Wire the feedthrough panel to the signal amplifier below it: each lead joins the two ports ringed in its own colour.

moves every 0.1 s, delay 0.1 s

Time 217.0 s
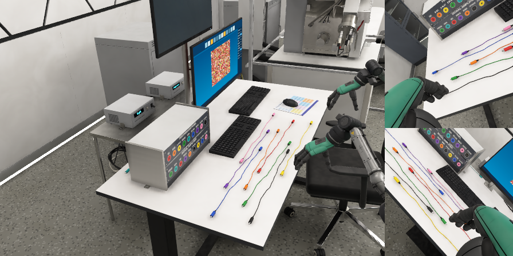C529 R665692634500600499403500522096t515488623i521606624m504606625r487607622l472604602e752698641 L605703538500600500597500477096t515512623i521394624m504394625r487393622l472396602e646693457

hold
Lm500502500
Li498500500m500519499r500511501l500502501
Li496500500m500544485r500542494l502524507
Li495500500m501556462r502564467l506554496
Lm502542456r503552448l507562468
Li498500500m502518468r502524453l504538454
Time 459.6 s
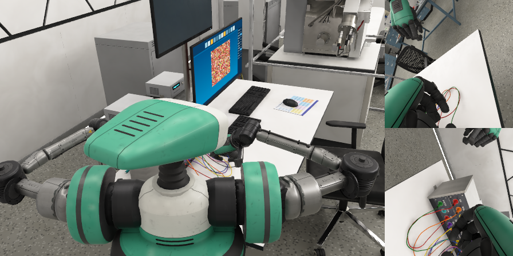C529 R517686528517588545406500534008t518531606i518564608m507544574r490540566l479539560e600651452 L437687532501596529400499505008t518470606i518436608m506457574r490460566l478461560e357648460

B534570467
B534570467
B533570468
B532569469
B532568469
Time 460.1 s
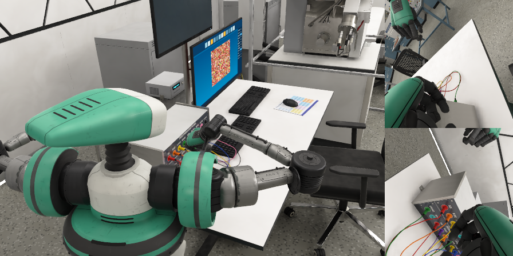C529 R494686543522588543411500545008t518531606i518564608m507544574r490540566l479539560e568651458 L415687557505596529401500517008t518470606i518436608m506457574r490460566l478461560e328648495

B531567469
B530565470
B529563471
B529561472
B528559473
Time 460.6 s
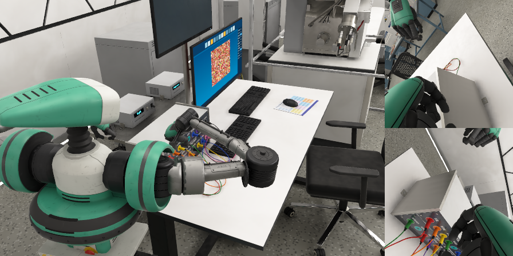C529 R474686560527588540416501555008t518531606i518564608m507544574r490540566l479539560e538651466 L397687582508596528404500528008t518470606i518436608m506457574r490460566l478461560e304648530

B526556475
B525553476
B523550477
B522547478
B520544480
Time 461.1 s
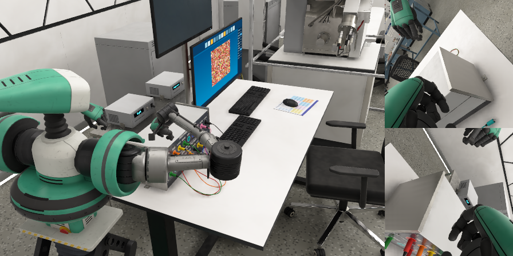C529 R459686576530588537422501562008t518531606i518564608m507544574r490540566l479539560e515651477 L385687604510596527407500537008t518470606i518436608m506457574r490460566l478461560e287648561

B519540481
B517537483
B515533485
B513529487
B511524489
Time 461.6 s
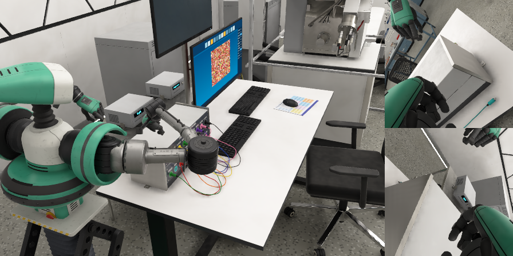C529 R450687588533588535426501567008t518531606i518564608m507544574r490540566l479539560e498651485 L377687621512596527410500543008t518470606i518436608m506457574r490460566l478461560e276648584

B509521491
B507516493
B505512494
B503508496
hold
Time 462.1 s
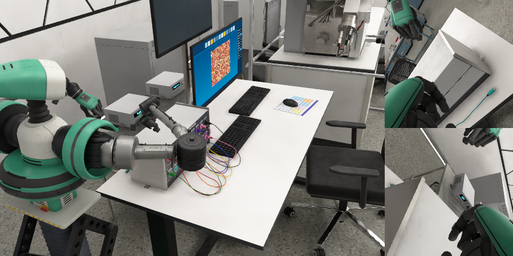C529 R445686593534588534428501569008t518531606i518564608m507544574r490540566l479539560e491651489 L374687629513596526411500546008t518470606i518436608m506457574r490460566l478461560e272648596

hold
hold
hold
hold
hold
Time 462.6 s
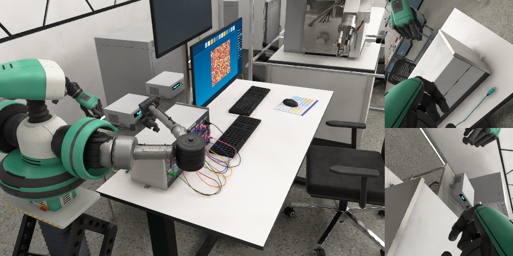C529 R445686593534588534428500570008t518531606i518564608m507544574r490540566l479539560e490651490 L374687629513596526411499546008t518470606i518436608m506457574r490460566l478461560e272648597

L507504495t500503501i500498500
L517508488500501500500t500505501i500496500
L526516483500502500500t500504500
L528525482500503500500
L526537483500504500500
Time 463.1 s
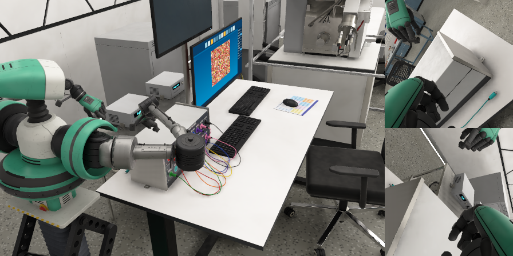C529 R445686594534588534428500570008t518531606i518564608m507544574r490540566l479539560e490651490 L380690626513596526412499547014t517473607i518433608m506457574r490460566l478461560e275649599

L522546485500505499500
L515552490500506499500
L509554494500506500500
L506554496500505500500
L508554496501505499500e513517503
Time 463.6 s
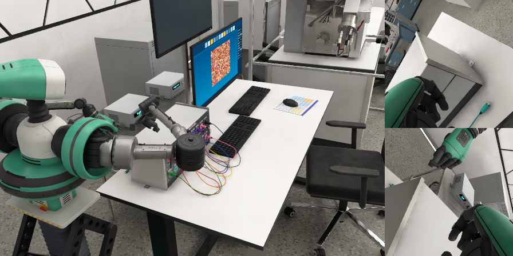C529 R445686594534588534428500570008t518531606i518564608m507544574r490540566l479539560e490651490 L390714619516596524416500555014t518474606i518432608m506457574r490460566l478461560e283658603

L513551495501505499500
L519545494500504500500
L524536495500503500500
L525526497
L520518500
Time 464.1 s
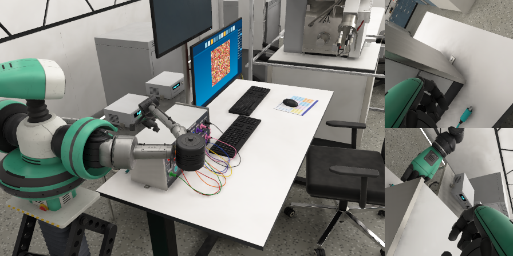C529 R445686594534588534428500570008t518531606i518564608m507544574r490540566l479539560e490651490 L398739616518596523421500561014t518474606i518432608m506457574r490460566l478461560e294668606

L513514502
L506508502
hold
L500499500500501500500
hold
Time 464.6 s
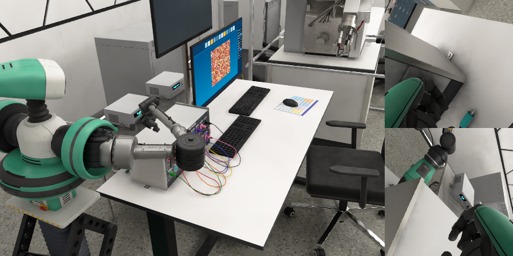C529 R445686594534588534428500570008t518531606i518564608m507544574r490540566l479539560e490651490 L404746617518596523421500561014t518474606i518432608m506457574r490460566l478461560e301672606

hold
L500506501
L501513501
L501519500
L501519499
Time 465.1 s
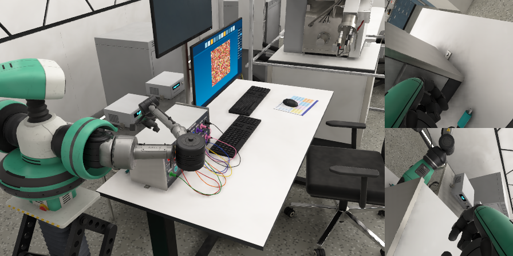C529 R445686594534588534428500570008t518531606i518564608m507544574r490540566l479539560e490651490 L405748617518596523422500562014t518474606i518432608m506457574r490460566l478461560e302673606

L501517499
L500515500501501500500
L500511500
L500508500
hold
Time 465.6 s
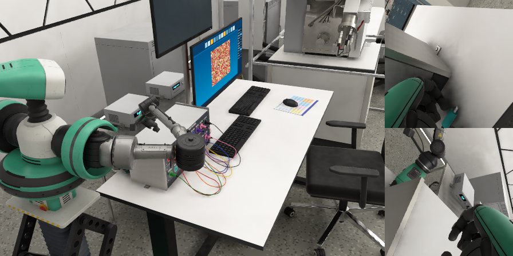C529 R445686594534588534428500570008t518531606i518564608m507544574r490540566l479539560e490651490 L405756617518595523422500563014t518474606i518432608m506457574r490460566l478461560e304677605

hold
hold
L498502500t500495500i500504500
hold
hold
L498501500t500498500i500504501
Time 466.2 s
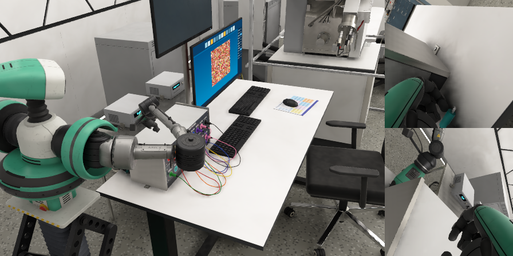C529 R445686593534588534428500570008t518531606i518564608m507544574r490540566l479539560e490651490 L405757617519595523422500563009t518470606i518435607m506457574r490460566l478461560e304678605

Li500504501
Lt500499500i500504501
Lt500498500i501504501
Lt500497500i501504500
Lt500497500i501505500
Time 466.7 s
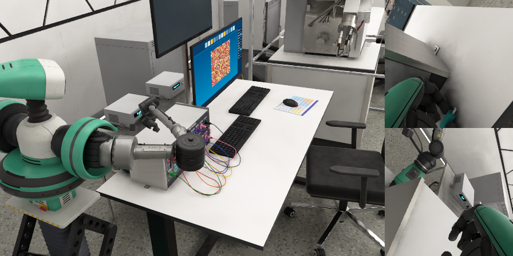C529 R445686593534588534428500570008t518531606i518564608m507544574r490540566l479539560e490651490 L405757617519595524422500563004t518467606i518440608m506457574r490460566l478461560e304677605

Lt500501500i499500500
Lt501490494i501510495m500500499r500500498l500500499
L498502501500500500500t503479486i504519487m500500497r500500497l501500497
L499499500t504472479i506525480
L499496500t504473481i506524481m500500497r500500497l501499497
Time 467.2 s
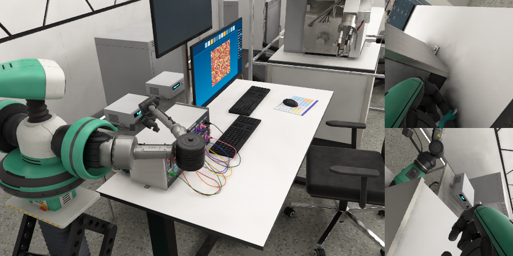C529 R445686594534588534428500570008t518531606i518564608m507544574r490540566l479539560e490651490 L405757617519595523422500563000t518465605i519443606m506457572r490460564l479461558e304678605

L500491500t504474483i506524482m500500497r500500497l501500497
L500487500t503479487i505522486m500500497l501500498
L500484500t502483489i504519488m500500497r500500497l500500498
L500483500t502487492i503515491m500500497l500500498
L500488501t502488493i503513492m500500497r500500497l500500498
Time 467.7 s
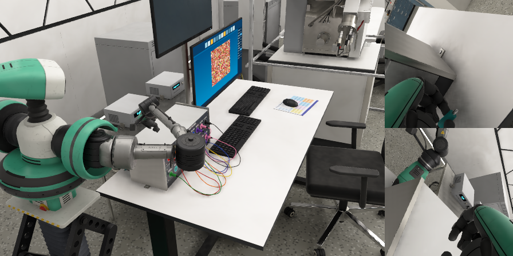C529 R445686594534588534428500570008t518531606i518564608m507544574r490540566l479539560e490651490 L405752617519595524422500563000t517464605i519443608m506457568r491460560l479460554e303675605

L500495500m500500497r500499497l500499498
hold
Lm500499498l500499499
Lr499499499l500499499
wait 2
Lm500499499r500498499
hold
L497498494
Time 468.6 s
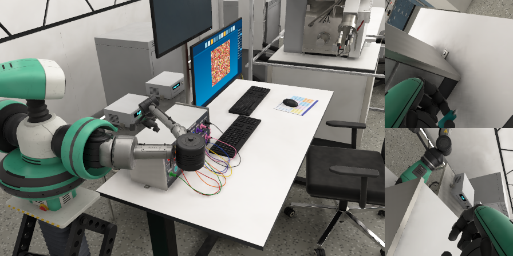C529 R445686594534588534428500570008t518531606i518564608m507544574r490540566l479539560e490651490 L405750617519595523422500563000t518465606i518443608m506455563r490458556l478459551e302674606

L492495485
L488492479495498501500
L486490477488495503500
L486488477484493504500t502486493i503514491e488493499
L488485479482493503500t502488494i503513492
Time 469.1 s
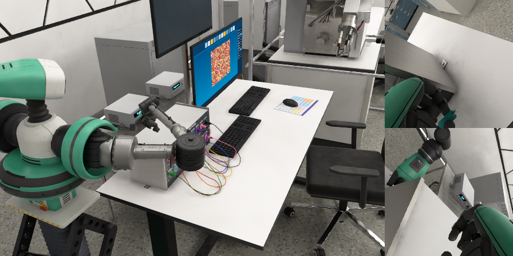C529 R445686594534588534428500570008t518531606i518564608m507544574r490540566l479539560e490651490 L400747609516597517420503560001t518465606i518443608m506455562r490457556l478459551e297672605

L489483481482493503500t502485492i503515490
L490481482482493503500t503482490i504517488
L491478483482493503500t502484491i503516489l500499499
L491475484482492502500t502487493i503514491
L492473486482492500500
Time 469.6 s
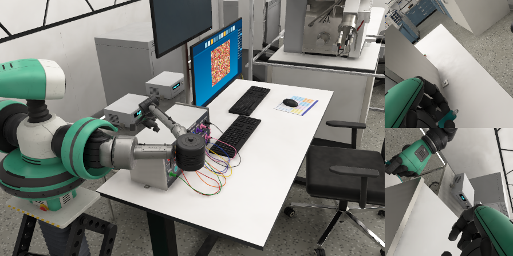C529 R445686594534588534428500570008t518531606i518564608m507544574r490540566l479539560e490651490 L394738598510599487413515546001t518464606i519443608m506455562r490457556l478458551e291669604

L493470487482492499500t502484491i503516489
L493469489482492498500t503481489i505519487l500500501
L494469491482492497500t503483490i504517488
L496470493482492497500t503481489i504519487
L497470494482492497500t503478486i505521484
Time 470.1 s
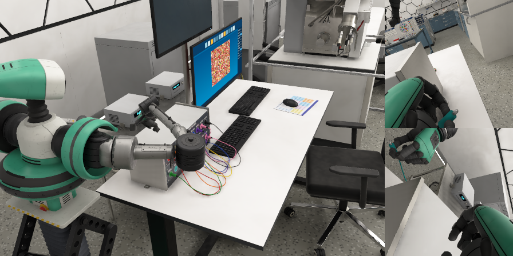C529 R445686594534588534428500570008t518531606i518564608m507544574r490540566l479539560e490651490 L390722591515589458408528526001t518464606i519443607m506455562r490457556l478458551e282667601

L497470494482492497500t503477485i505522483
L497470496483491496500t503478486i505521484
L497470496483491496500t504476484i506523481
L497470496483490496500t504473481i506525478
L498468497484490497500
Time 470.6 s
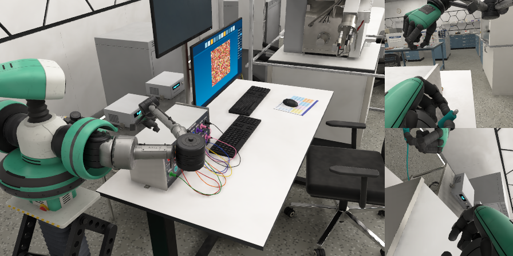C529 R445686594534588534428500570008t518531606i518564608m507544574r490540566l479539560e490651490 L389705587528571436407538501000t517464605i519443607m506455562r490457556l478458551e275664597

L498467497484489497500t504477485i506522482l500500499
L499464497484488497500t503481489i504520486m500500499r499499499
L499463496485488497500t503486492i504516489
L499462497487487497500t502487493i503515490
L499462498487485498500t503485491i504516488l501500500
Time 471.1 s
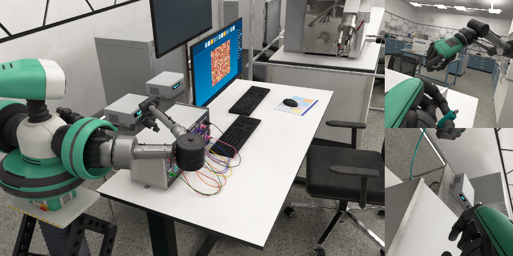C529 R445686594534588534428500570008t518531606i518564608m507544574r490540566l479539560e490651490 L389687585545550426412538472000t517464606i519443608m506455562r490456555l477458550e267659591

L499464498488484498500t502486493i503515490
L499465498489484497500t502488494i503513491m500500501
L499471510493484497500t502486493i503515490r500501500
L500478528498484497500t502483490i504518487r500501501
L500481540501484497500t502484492i504516489
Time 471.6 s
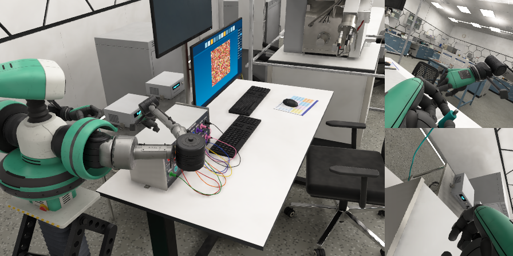C529 R445686593534588534428500570008t518531606i518564608m507544574r490540566l479539560e490651490 L389668586567534434426533442001t518465606i518443607m506455562r489456555l478458550e259649583

L498482544502484497500t502487494i503514491
L495482543502484498500
L493482542502483499500
L491482540502483499500
L489482540501484499500t502484491i504516488
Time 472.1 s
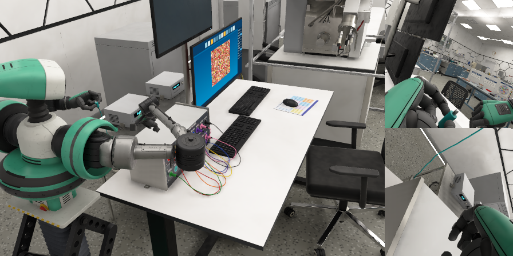C529 R445687594534588534428500570008t518531606i518564608m507544574r490540566l479539560e490651490 L388659609584532457447537424001t518465606i518443608m506455562r490457556l478458550e257646580

L486481541500484500500t502482490i504518487
L484481540500484500500t502486493i503514490r500499499
L481482539500483500500t502488494i503513491
L479482537499484501500
L477481535498484501500
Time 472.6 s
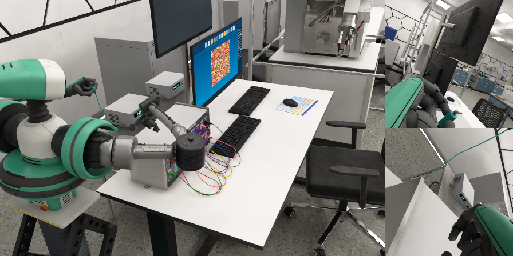C529 R445686594534588534428500570008t518531606i518564608m507544574r490540566l479539560e490651490 L381650631593533483471537412001t518465606i519443607m506455562r490456555l478458550e255643577

L474482534497484501500
L471482532497485502500e496492491
L469482530496485502500t502487494
L467482527494486502500t502484491i504516488r500501500l500500501
L464482524492486502500t502482490i504518487
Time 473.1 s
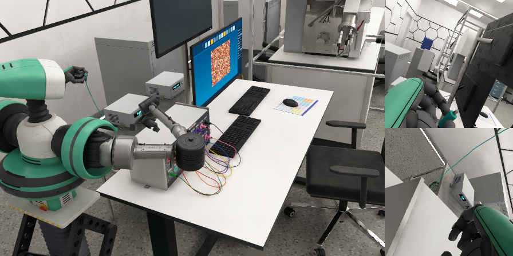C529 R445686594534588534428500570008t518531606i518564608m507544574r490540566l479539560e490651490 L367641649593535507495532405001t518465606i519443607m506455562r490456555l478458550e253639573

L461482519491488502500t502486493i503514490
L458481514490489501500t502488494i503513491
L458480505488492501500e495485477
L459478496486496500500e494495477
L463477486486502498500t502486493i504515490e493504478
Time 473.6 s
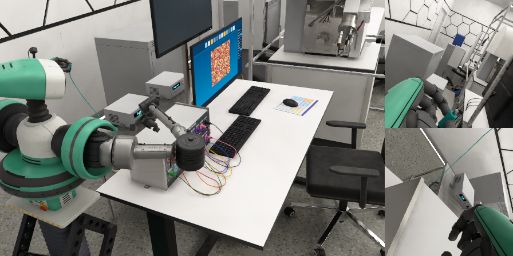C529 R445686594534588534428500570008t518531606i518564608m507544574r490540566l479539560e490651490 L347632659589541520514515402001t518465606i519443607m506455562r490457556l478458551e251630563

L468476478488506497500t502482490i504517487
L474475471490510496500t503480488i505520485
L479476467493513495500t503477486i505522482
L482476465495514495500t504474483i506524479
L484476465497515494500t504473481i506525477
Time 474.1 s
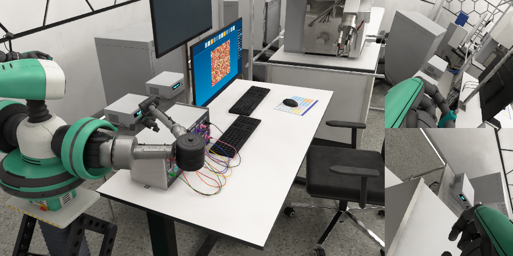C529 R445686594534588534428500570008t518531606i518564608m507544574r490540566l479539560e490651490 L331619647592539501503496400000t518464606i519443607m506455562r490457555l478458551e247633553

L485476465499515494500i506525477
L486476465501516494500
L486477464503516494500e498517497
L486478464504515493500e499520502
L490485474503511495500e499518502
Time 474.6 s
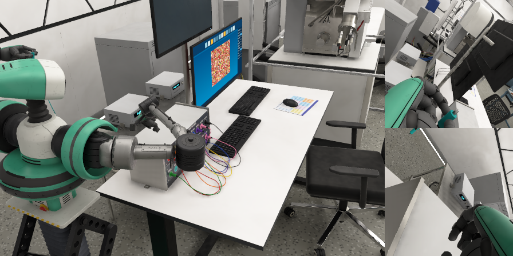C529 R445686594534588534428500570008t518531606i518564608m507544574r490540566l479539560e490651490 L322606627593529476476497403000t518464606i519443607m506455562r490457555l478458551e246640548

L496493489
L500499499500502500500t504475482
Lt503478486i505523481m500500499r500499499l501500499
Lt502482490i504520485m500499498r500499498l500499498
Lt502486493i504517488
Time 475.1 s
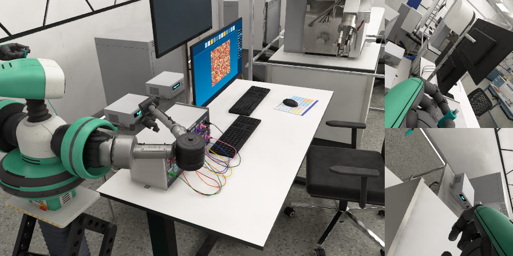C529 R445687594534588534428500570008t518531606i518564608m507544574r490540566l479539560e490651489 L319603620591526468467501406000t518464606i519443607m506455562r490457555l478458551e246644549

Lt502489495i503514491m500500499r500499499 B499499501
Li503514490m500501501r500500501l501501501 B498496502
B497494503
B497491503
B496489505
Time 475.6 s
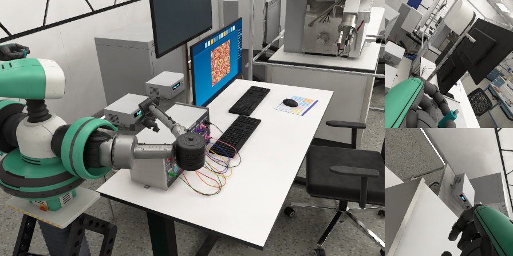C529 R445686593534588534428501569008t518531606i518564608m507544574r490540566l479539560e491651489 L319603619591526468467501406001t518465606i519443607m506455561r490456555l478458550e246644547

B494486506
L501499499 B493485507
B492482508
B491480510
B490477511
